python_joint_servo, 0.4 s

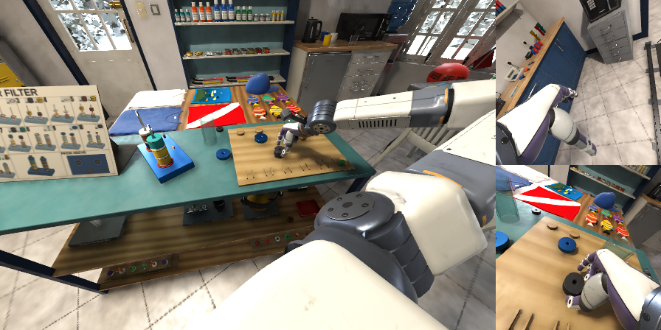R joints 43 119 -60 126 68 -35 76, 397 -501 44, 18 23 -96, 79 -62 0, 38, tips 15 10 124, 15 83 126, 6 43 74, -10 40 66, -21 39 59. L joints 83 135 -59 105 67 -98 61, 100 731 205, 0 0 -100, 12 -99 0, 96, tips 15 12 123, 21 -106 124, 4 -106 125, -13 -107 122, -28 -104 102. Torso joints 531. Base. Head -43 44. Camera 110 -56 446, 53 -49 -69, -68 -73 0
right.servo_j([0.747, 2.072, -1.050, 2.201, 1.186, -0.612, 1.328])
right.gripper.move(0.038)
right.move_thumb(0.015, 0.010, 0.124)
right.move_index(0.015, 0.083, 0.126)
right.move_middle(0.006, 0.043, 0.074)
right.move_ring(-0.010, 0.040, 0.066)
right.move_little(-0.021, 0.039, 0.059)
left.servo_j([1.456, 2.348, -1.036, 1.825, 1.164, -1.715, 1.060])
left.gripper.move(0.096)
left.move_thumb(0.015, 0.012, 0.123)
left.move_index(0.021, -0.106, 0.124)
left.move_middle(0.004, -0.106, 0.125)
left.move_ring(-0.013, -0.107, 0.122)
left.move_little(-0.028, -0.104, 0.102)
torso.move(0.531)
base.move(0.000, 0.000, 0.000)
head.move(-0.750, 0.768)

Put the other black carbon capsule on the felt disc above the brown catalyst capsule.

right.servo_j([0.748, 2.058, -1.076, 2.201, 1.139, -0.603, 1.359])
right.move_middle(0.006, 0.043, 0.073)
